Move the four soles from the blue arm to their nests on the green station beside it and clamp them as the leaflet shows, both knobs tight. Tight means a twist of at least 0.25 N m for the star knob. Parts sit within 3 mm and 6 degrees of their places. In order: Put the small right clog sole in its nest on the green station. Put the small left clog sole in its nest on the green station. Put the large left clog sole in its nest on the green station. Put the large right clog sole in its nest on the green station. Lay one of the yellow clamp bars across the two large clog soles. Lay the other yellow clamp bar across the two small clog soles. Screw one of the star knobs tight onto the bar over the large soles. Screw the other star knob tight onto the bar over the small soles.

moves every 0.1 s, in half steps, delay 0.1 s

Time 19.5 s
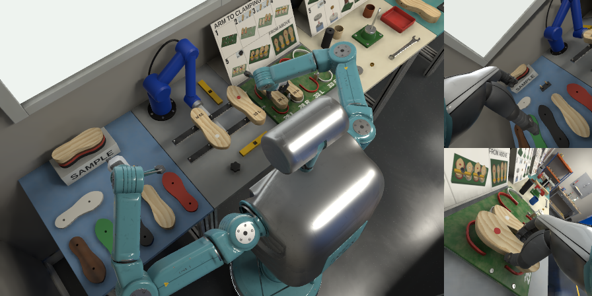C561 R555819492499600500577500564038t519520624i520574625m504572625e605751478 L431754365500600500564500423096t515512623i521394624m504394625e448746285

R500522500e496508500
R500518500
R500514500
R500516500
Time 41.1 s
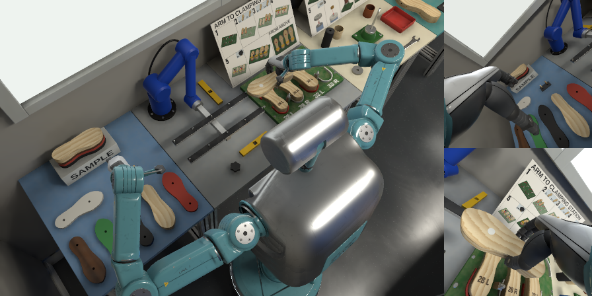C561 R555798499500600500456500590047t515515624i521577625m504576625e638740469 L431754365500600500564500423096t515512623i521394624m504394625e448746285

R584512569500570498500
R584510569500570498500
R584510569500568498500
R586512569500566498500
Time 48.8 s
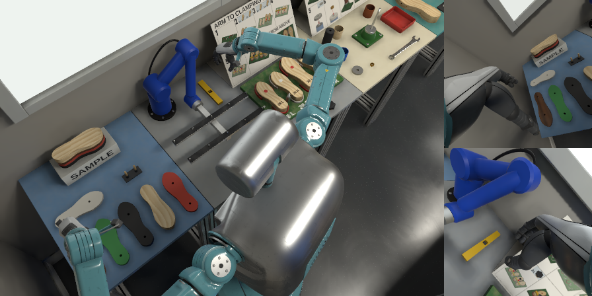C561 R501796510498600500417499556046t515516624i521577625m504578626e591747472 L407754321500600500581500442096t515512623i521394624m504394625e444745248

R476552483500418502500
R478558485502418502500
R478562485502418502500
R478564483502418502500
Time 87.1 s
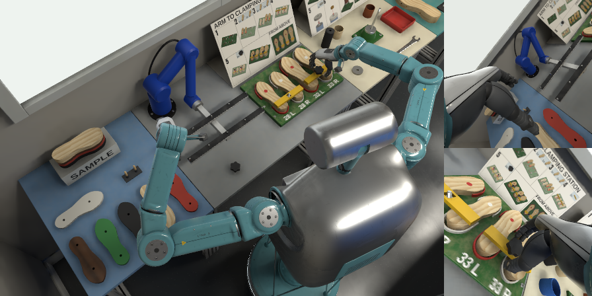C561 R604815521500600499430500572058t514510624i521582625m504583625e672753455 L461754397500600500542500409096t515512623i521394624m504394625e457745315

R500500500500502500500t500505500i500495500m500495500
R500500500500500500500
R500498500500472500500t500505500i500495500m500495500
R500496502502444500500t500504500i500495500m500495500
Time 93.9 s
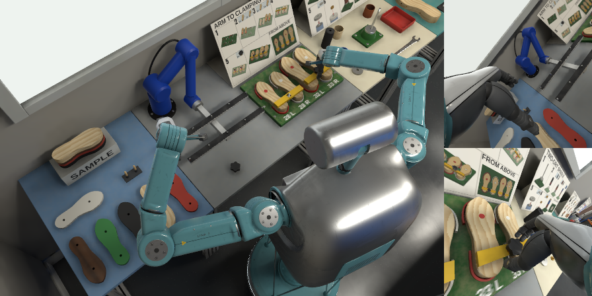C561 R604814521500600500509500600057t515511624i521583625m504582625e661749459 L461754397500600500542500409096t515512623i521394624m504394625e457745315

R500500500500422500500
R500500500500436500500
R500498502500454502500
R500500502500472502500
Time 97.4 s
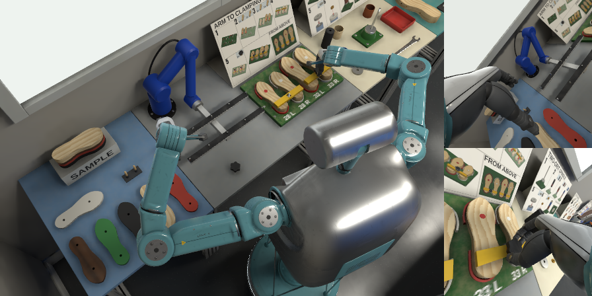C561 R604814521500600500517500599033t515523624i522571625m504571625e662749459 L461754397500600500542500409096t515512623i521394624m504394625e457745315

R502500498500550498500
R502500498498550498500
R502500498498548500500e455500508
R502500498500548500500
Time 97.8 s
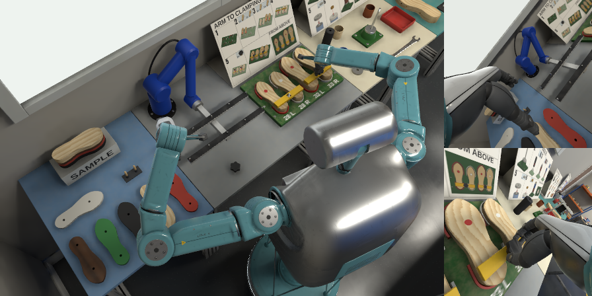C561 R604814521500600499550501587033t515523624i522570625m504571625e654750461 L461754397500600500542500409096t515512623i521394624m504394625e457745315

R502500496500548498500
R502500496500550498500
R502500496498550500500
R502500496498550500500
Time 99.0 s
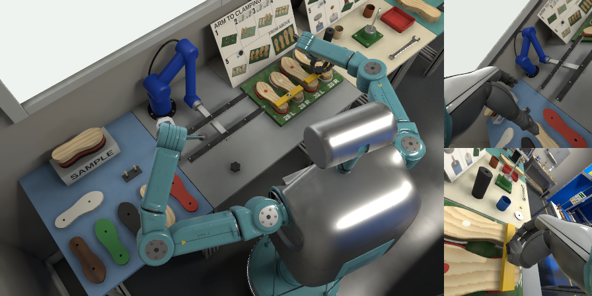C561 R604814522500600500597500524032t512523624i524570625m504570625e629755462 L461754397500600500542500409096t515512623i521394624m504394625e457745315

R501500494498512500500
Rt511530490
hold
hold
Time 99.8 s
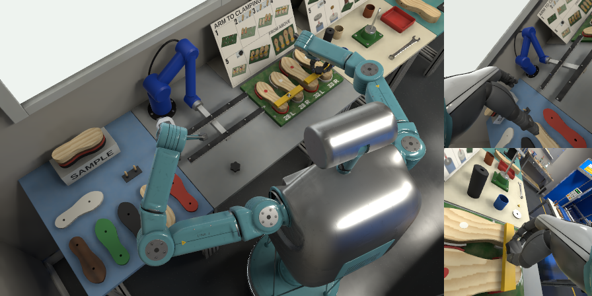C561 R604814522500600500598500520032t513523624i524570625m504570625e626756462 L461754397500600500542500409096t515512623i521394624m504394625e457746315

hold
R500500498t507520494i498486496m501493497
Rt501505499i500497499m500498499
Rt499499500i501501500m500501500
Rt499499500i500501500m500501500
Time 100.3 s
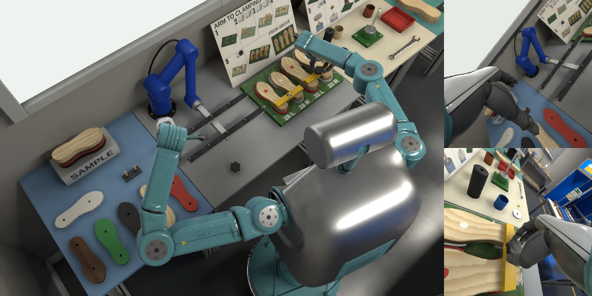C561 R604814522500600500598500520034t514522624i524571625m503571625e626756462 L461754397500600500542500409096t515512623i521394624m504394625e457745315

Rt500499500i500502500m500502500
Rt500498500i500502500m500502500
R500492500t500493500i500507500m500506500
R500470500t501489500i498513500m500511500
R493454491500496500500t501491500i498509500m501509500
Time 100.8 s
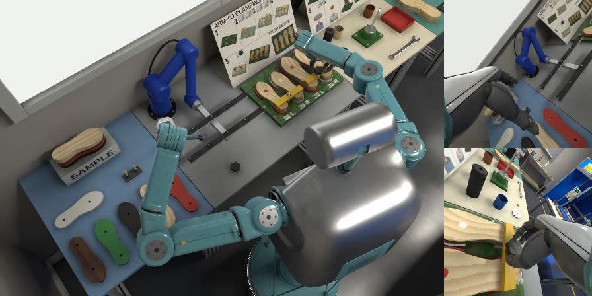C561 R604814521500600499598500519041t514519624i524575625m503574625e625755462 L461754397500600500542500409096t515512623i521394624m504394625e457746315

R472454466500480500500t501495500i498504500
R451462439500464500500t501499500e542466505
R433472421500452500500e530448500
R427484410500446500500e517446496
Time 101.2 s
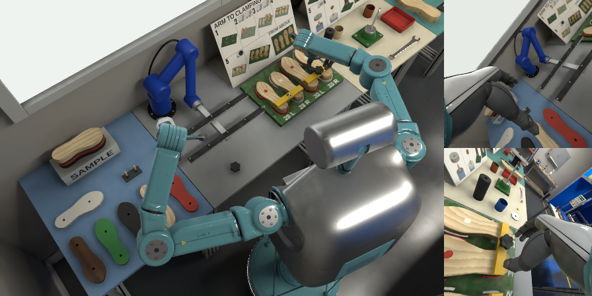C561 R598805515500600500595500532059t515510624i522584625m504583625e631749462 L461754397500600500542500409096t515512623i521394624m504394625e457746315

R427488406498440500500e506462497
R427492408498436500500e502474496
R427494410498434500500e492484497
R427498410498432500500e488486497
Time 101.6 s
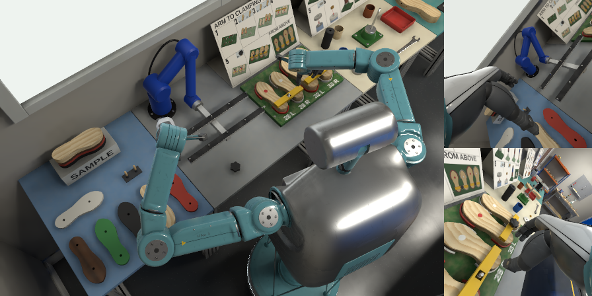C561 R583802496500600501573499569058t515510624i521583625m504583625e633741462 L461754397500600500542500409096t515512623i521394624m504394625e457745315

R428500412498430502500e486488496
R430500415498430502500e486488496
R430500415498430500500e478490495
R430500415500428500500
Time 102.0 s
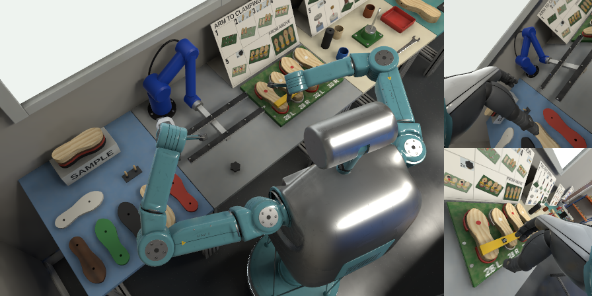C561 R567801478500600500530500595058t515510624i521583625m504583625e630738461 L461754397500600500542500409096t515512623i521394624m504394625e457745315

R430500417500428502500
R432500417498428502500
R432500415498428500500
R430500415500430500500
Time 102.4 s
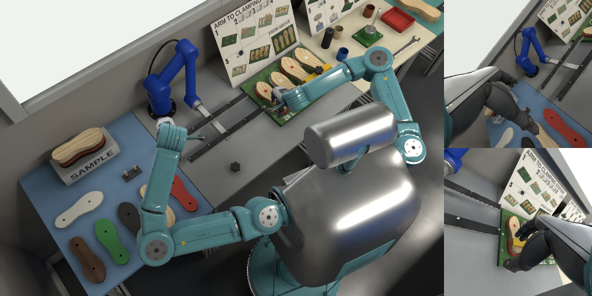C561 R552801460500600500477500597058t515510624i521583625m504583625e625737460 L461754397500600500542500409096t515512623i521394624m504394625e457745315

R430502415500430502500
R432508417498430502500
R434528419498432502500
R433546421500434500500e453530488
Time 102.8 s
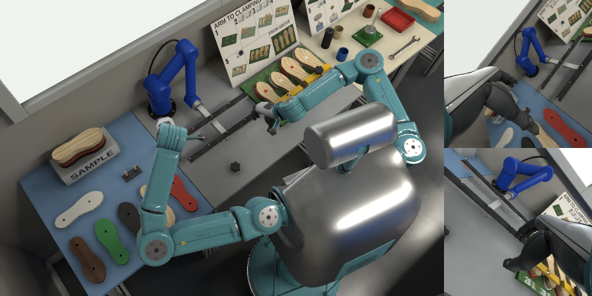C561 R537802442500600500432500573058t515510624i521583625m504583625e617739458 L461754397500600500542500409096t515512623i521394624m504394625e457745315

R435558421500438500500e448534483
R437560424498442502500e446538479
R440558430498450502500
R447550439500458502500
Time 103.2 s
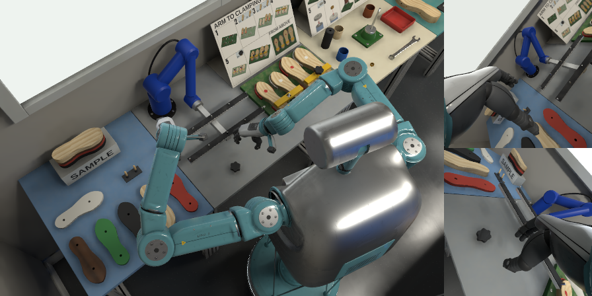C561 R522813426500600500406500534058t515510624i521583625m504583625e606746455 L461754397500600500542500409096t515512623i521394624m504394625e457745315

R458540452500470502500e464546479
R470530466498480500500e478548485
R482518482498490500500e487540490
R493508493500496502500e498524498
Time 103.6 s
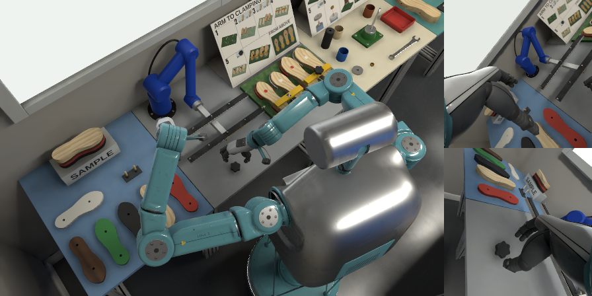C561 R513821415500600500401500511058t515510624i521583625m504583625e597755451 L461754397500600500542500409096t515512623i521394624m504394625e457745315

R498502498e502512500
R500500500500500500500
hold
hold
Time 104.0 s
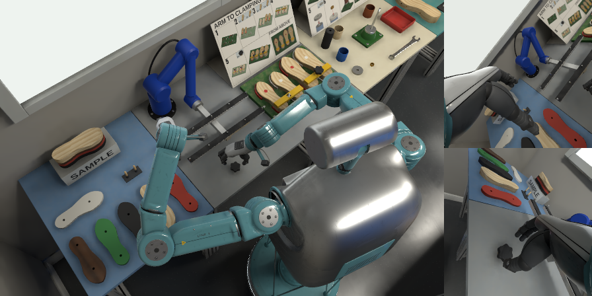C561 R512822414500600500400500509058t515510624i521583625m504583625e597758450 L461754397500600500542500409096t515512623i521394624m504394625e457745315

hold
hold
R502500500
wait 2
R504514499500498500500t500502500i500499500m500499500e506524501
R508528497t500506500i500495500m500495500e510546501
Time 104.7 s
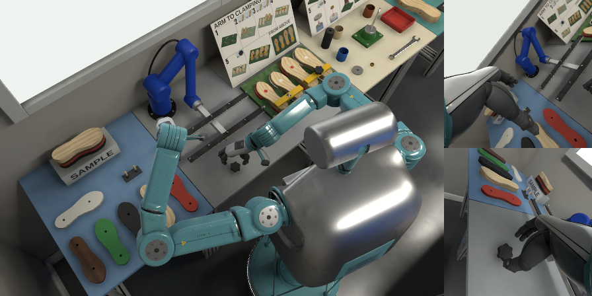C561 R512823414500600500400500509058t515510624i521583625m504583625e597758450 L461754397500600500542500409096t515512623i521394624m504394625e457745315

R506534497e512556500
R502532498t500505500i500495500m500495500e509552495
R500526500t500504500i500495500m500495500e507542493
R502518500t500504500i500495500m500495500e507530495
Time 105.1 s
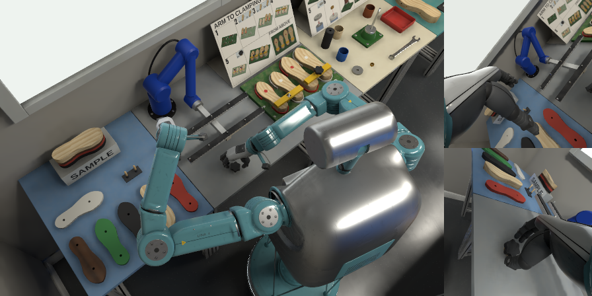C561 R513830414500600500400500508047t515516624i521578625m504578625e599768450 L461754397500600500542500409096t515512623i521394624m504394625e457746315

R500510500i500495500m500495500e502518496
R500504500t500503500i500495500m500495500
Rt500503500i500495500m500495500
Rt499500500i500499500m500495500
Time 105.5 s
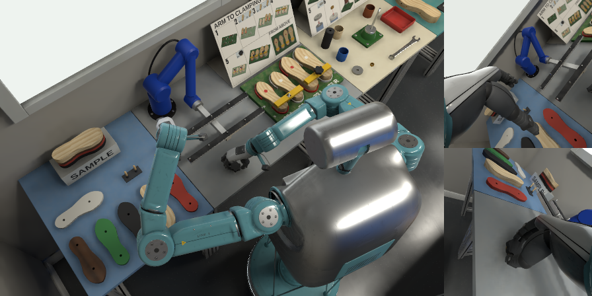C561 R513831414500600500400500508038t515520624i521572626m504571625e600773449 L461754397500600500542500409096t515512623i521394624m504394625e457746315

Rt500505499i500497499m500499499
Rt501517496i499489497m500496498
Rt502529492i499483495m500492497
Rt503531491i499481495m500490497
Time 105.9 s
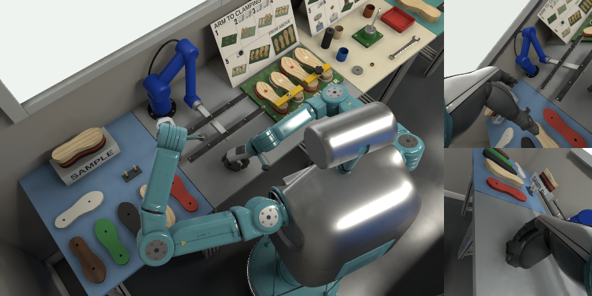C561 R513831414500600500400500508034t515521624i521570625m504570625e600773449 L461754397500600500542500409096t515512623i521394624m504394625e457746315

Ri499480494m500489497
hold
hold
R500482500t503530490
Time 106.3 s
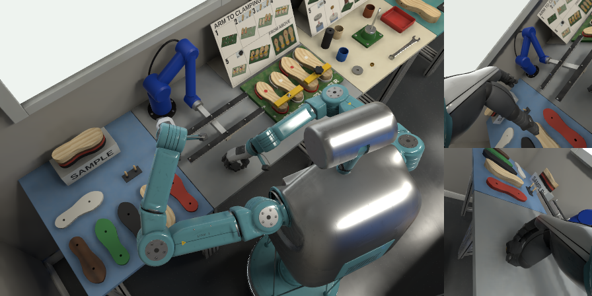C561 R513831414500600500400500508033t515522624i521570625m504570625e600773449 L461754397500600500542500409096t515512623i521394624m504394625e457745315

R502464500
R507446511
R515436524
R531426544500498500500
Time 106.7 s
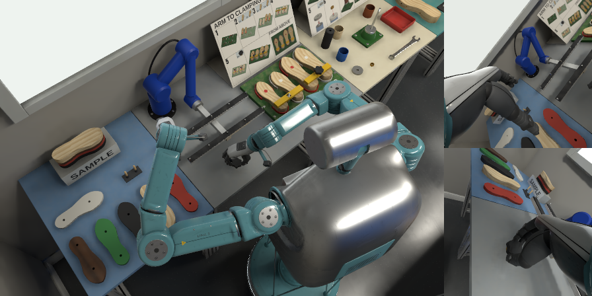C561 R514823415500600500400500508033t515522624i521570625m504570625e601769451 L461754397500600500542500409096t515512623i521394624m504394625e457745315

R543420560e556444537
R548418568500498500500e564440536
R549420573
R555440579500498498500
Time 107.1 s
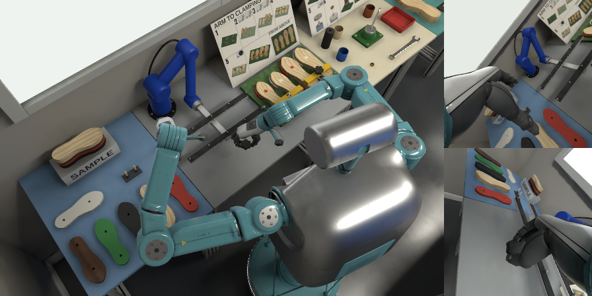C561 R524806427499600500400499507033t515522624i521570625m504570625e612758458 L461754397500600500542500409096t515512623i521394624m504394625e457745315

R562464588500496498500
R567484595
R568494599498498500500
R568500599500498500500
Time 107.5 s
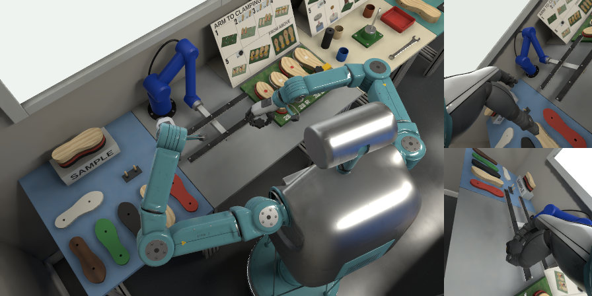C561 R537799446500600500400500505033t515522624i521570625m504570625e630754462 L461754397500600500542500409096t515512623i521394624m504394625e457746315

R566500599500496500500e574500501
R566500599
R568504597500498498500
R567514595500498498500
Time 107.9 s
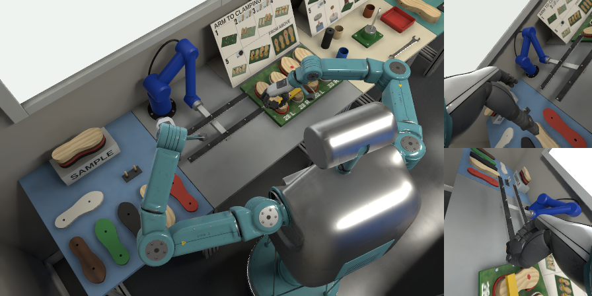C561 R552799467499600500400499503033t515522624i521570625m504570625e646755462 L461754397500600500542500409096t515512623i521394624m504394625e457746315

R565524595
R558530586500498500500
R551530573
R538528553
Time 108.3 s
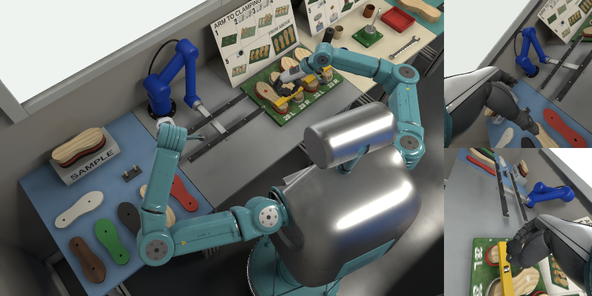C561 R566804485500600499400500501033t515522624i521570625m504570625e655759461 L461754397500600500542500409096t515512623i521394624m504394625e457746315

R524528533e504506499
R512520518
R503512506
hold
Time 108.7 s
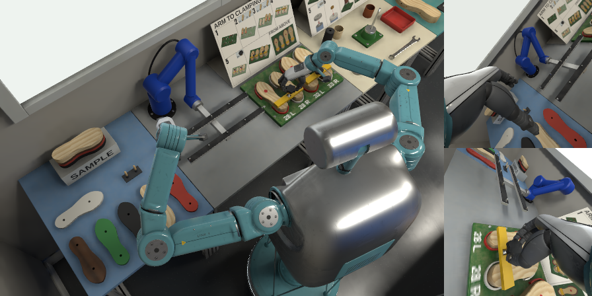C561 R571809492500600499400500501033t515522624i521570625m504570625e657761460 L461754397500600500542500409096t515512623i521394624m504394625e457745315

hold
R500500500
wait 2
R500508498502500500500
R500516498502502500500
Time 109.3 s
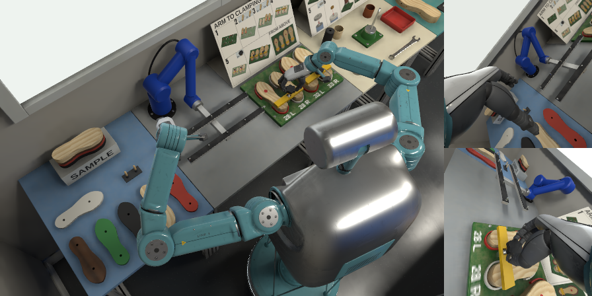C561 R570810492500600500400500501033t515522624i521570625m504570625e657761460 L461754397500600500542500409096t515512623i521394624m504394625e457746315

R500518498500504500500
R500514500
R500510500
R500508500502502500500
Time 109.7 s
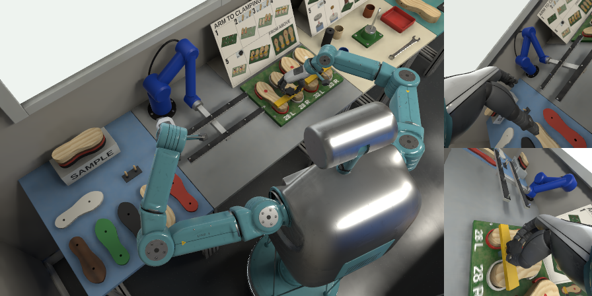C561 R571813491500600500400500503033t515522624i521570625m504570625e657763460 L461754397500600500542500409096t515512623i521394624m504394625e457746315

R500504500500514500500t502530490m501489495
R500500500500528500500
R500500500500542500500
R500500502500552500500
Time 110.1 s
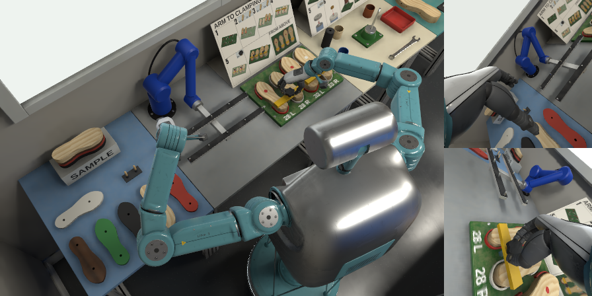C561 R570814491500600500401500517033t514522624i521570625m504570625e659763459 L461754397500600500542500409096t515512623i521394624m504394625e457746315

R500500502500560500500
R500500502500564502500
R502500502500566502500e496494501
R502500502500568500500
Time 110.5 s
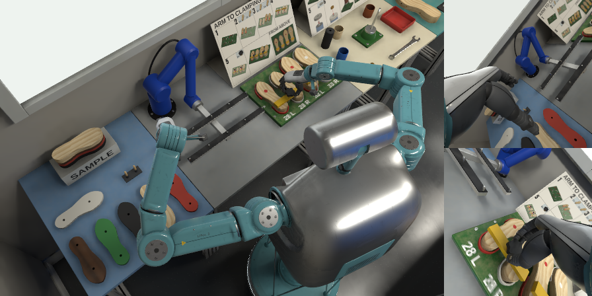C561 R570814491500600500418499557033t514522624i521570625m504570625e661761459 L461754397500600500542500409096t515512623i521394624m504394625e457746315

R502500502500568500500
R502500502500566500500
R502500502500558500500
R502500500500546500500
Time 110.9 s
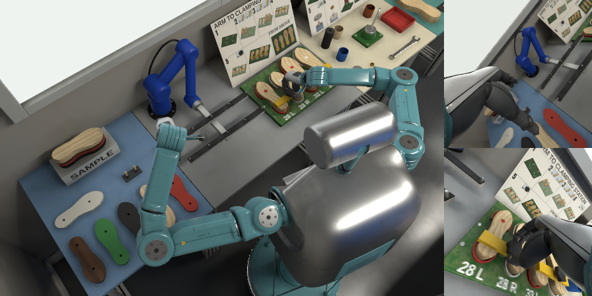C561 R570814492500600500453500588033t514522624i521570625m504570625e656762460 L461754397500600500542500409096t515512623i521394624m504394625e457745315

R502500500500526500500t504530490m500488496
hold
hold
R502500500t502523494i499485496m500491498
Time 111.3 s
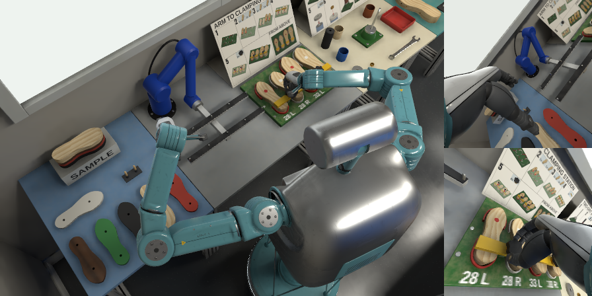C561 R570814492500600500469499595033t515522624i521570625m504570625e652763461 L461754397500600500542500409096t515512623i521394624m504394625e457745315

R504500502t500508498i500495499m500497499
Rt499500500i500501500m500501500
R501500504t499499500i500501500m500502500
R499502508t499499500i500502500m500502500
R495504511t499499500i500502500m500503500
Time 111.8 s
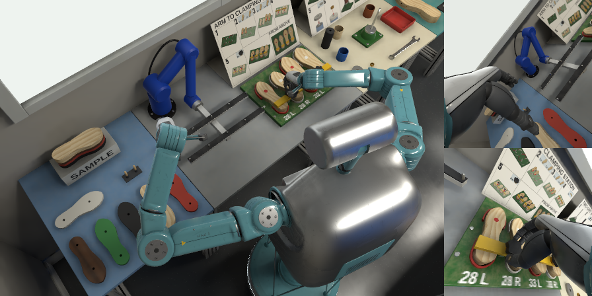C561 R571814492500600500469499595037t516520624i522572625m504571625e652763461 L461754397500600500542500409096t515512623i521394624m504394625e457745315

R474506517500494500500t499497500i500505500m500506500e475494505
R455504523500490500500t499494499i500510500m500510500
R456502533500488500500t501497499i500508500m500508500
R470500543500488500500t501504500
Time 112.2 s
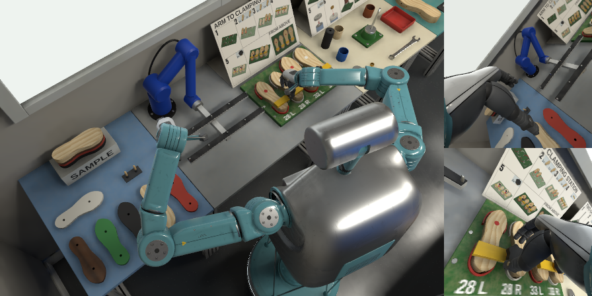C561 R566815495500600500466500594057t514506624i522577625m504578625e647762462 L461754396500600500542500409096t515512623i521394624m504394625e457746315

R494498548502488500500t499508500
R515500544502488500500t494509500
R534500531500488500500t491509500
R547502512500486500500t489505500
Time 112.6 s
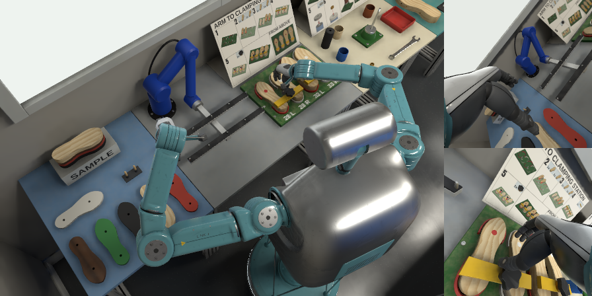C561 R562815503500600500459500591058t527510624i522582625m504582625e644762462 L461754396500600500542500409096t515512623i521394624m504394625e457746315

R544504483500484500500t486497500
R531508462500484500500t488491500
R506506450498486500500t493487501
R488504452498488500500t499488501
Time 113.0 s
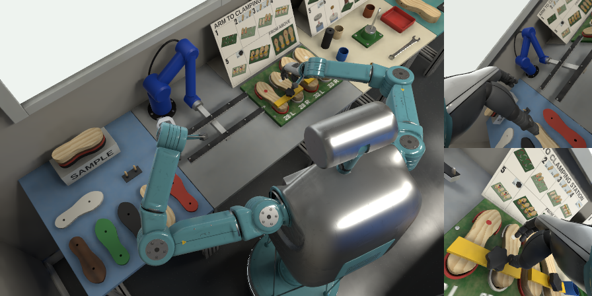C561 R571815502500600501452499588047t510520623i522582625m504582625e654762461 L461754397500600500541500409096t515512623i521394624m504394625e457746315

R468502466500488500500t503491501e486496502
R456502480500488502500t507495500
R453498502500488502500t508500500
R459498521498488502500t510506501
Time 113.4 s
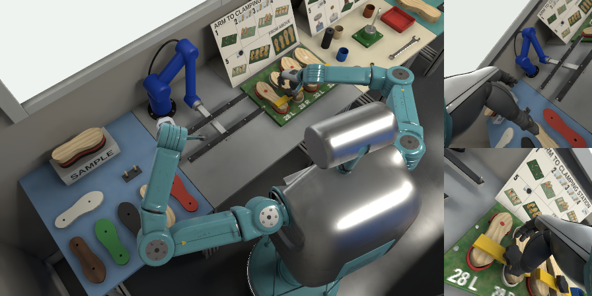C561 R566815495500600501445499583065t506503623i522582625m504582625e652762461 L461754397500600500542500409096t515512623i521394624m504394625e457745315

R473498539500488500500t506510501
R492498547502488500500t500513500
R517498542502488500500t494515500
R539502529500488500500t489512500
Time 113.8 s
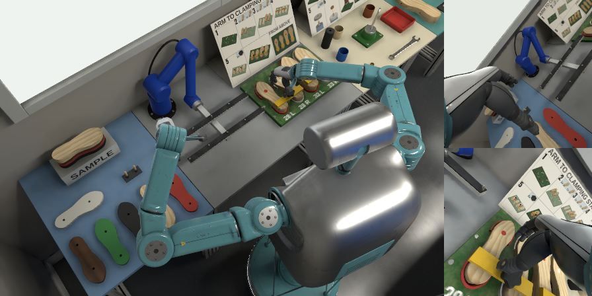C561 R560815499500600500438500579063t527505624i522582625m504582625e646762462 L461754396500600500542500409096t515512623i521394624m504394625e457745315

R550504506500486500500t486503500
R547508482500486500500t487493501
R529510461500486500500t490485501
R508508449500486500500t496482501
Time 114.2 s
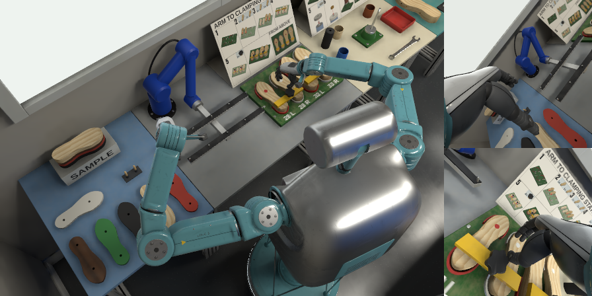C561 R568814502500600501433500574040t513527622i522582625m504582625e653762461 L461754397500600500541500409096t515512623i521394624m504394625e457745315

R484504452498486500500t501484501e502496500
R462502465498488502500t506489501
R453500486500488502500t508495501
R453500506500488502500t509502501
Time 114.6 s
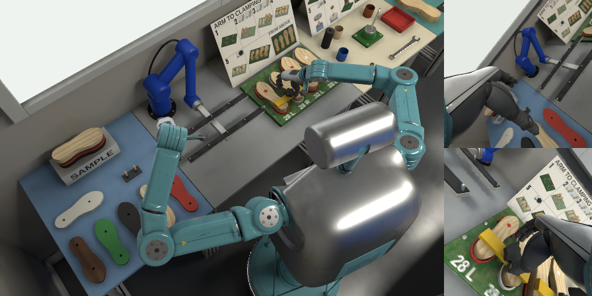C561 R566816494501600501426500568064t507504623i522582625m504582625e655762460 L461754397500600500542500409096t515512623i521394624m504394625e457745315

R461498525500488502500t507508501
R475498539500488502500t503512500
R500498544502488500500t497515500
R525500541502488500500t493514500
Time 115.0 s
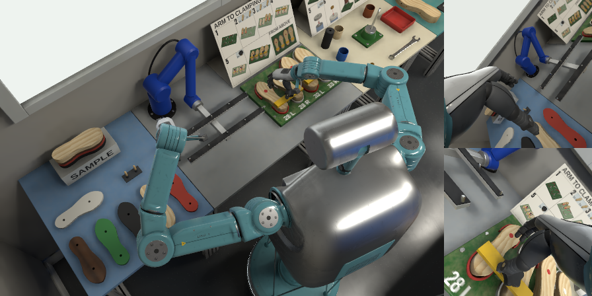C561 R558816496500600499421501562066t525501624i522582625m504582625e647762461 L461754396500600500542500409096t515512623i521394624m504394625e457745315

R543502526502488500500t487508500
R550506502500486500500t485498500
R545508477500486500500t486488501
R532510458500486500500t491481502
